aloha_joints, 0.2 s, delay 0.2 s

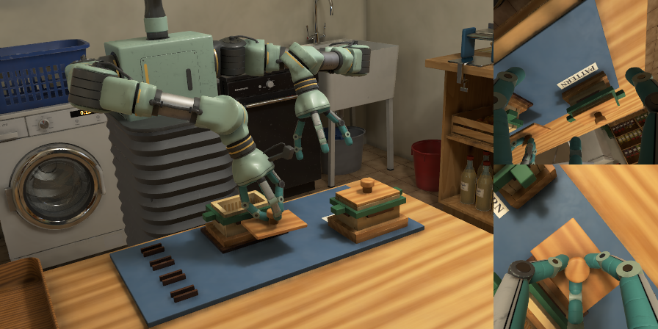R joints 98 13 -111 83 -104 60 -55, 591 37 107, 24 29 -93, 38 -91 -18, 23, tips 0 -18 146, 18 11 146, -18 10 146. L joints 78 62 -71 137 -150 116 122, 437 279 162, 40 3 -91, 0 100 4, 138, tips 0 76 147, 67 -39 147, -67 -39 147. Torso joints 340. Base. Camera 1539 -467 622, -85 40 -35, 45 89 -8
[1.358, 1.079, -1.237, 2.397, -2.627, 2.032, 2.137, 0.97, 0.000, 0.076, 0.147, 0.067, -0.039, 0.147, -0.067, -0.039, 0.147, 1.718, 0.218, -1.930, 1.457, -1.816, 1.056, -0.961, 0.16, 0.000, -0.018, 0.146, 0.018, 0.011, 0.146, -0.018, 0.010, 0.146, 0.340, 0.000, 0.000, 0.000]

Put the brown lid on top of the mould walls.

[1.358, 1.079, -1.237, 2.396, -2.627, 2.031, 2.136, 0.97, 0.000, 0.076, 0.147, 0.067, -0.039, 0.147, -0.067, -0.040, 0.147, 1.858, 0.374, -1.914, 1.817, -1.883, 1.097, -0.767, 0.06, 0.000, 0.011, 0.127, -0.017, -0.010, 0.116, 0.017, -0.010, 0.117, 0.340, 0.000, 0.000, 0.000]
